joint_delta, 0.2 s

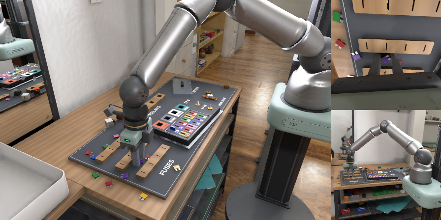R joints 64 57 31 85 -36 48 -118, 469 -413 22, 0 0 -100, -99 -13 0, 23. Torso joints 481. Base. Camera 948 -71 521, -77 -41 -49, -47 88 0

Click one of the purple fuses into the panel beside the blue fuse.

R500492499502506503511497 B500500500
